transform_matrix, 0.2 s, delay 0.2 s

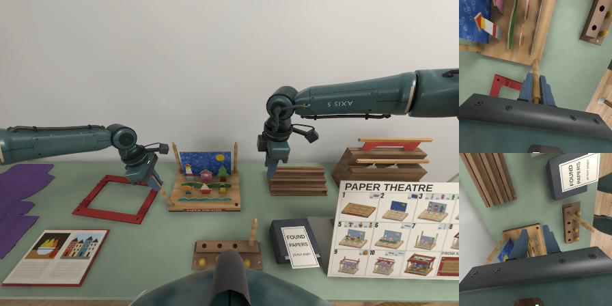R 481 -121 242, 0 -1 -100, -100 0 0, 30. L 490 247 148, 0 -20 -98, -100 -1 0, 13. Base. Head 0 41. Camera 113 0 626, 75 0 -66, 0 -100 0
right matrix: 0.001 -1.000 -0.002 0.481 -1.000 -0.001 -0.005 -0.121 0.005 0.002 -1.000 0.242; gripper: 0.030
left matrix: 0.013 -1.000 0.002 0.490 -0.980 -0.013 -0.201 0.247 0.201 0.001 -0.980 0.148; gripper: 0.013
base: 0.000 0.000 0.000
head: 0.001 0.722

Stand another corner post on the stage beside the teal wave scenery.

right matrix: 0.001 -1.000 -0.003 0.481 -1.000 -0.001 -0.005 -0.121 0.005 0.003 -1.000 0.242
left matrix: 0.013 -1.000 0.001 0.491 -0.999 -0.013 -0.042 0.228 0.042 -0.001 -0.999 0.148; gripper: 0.000
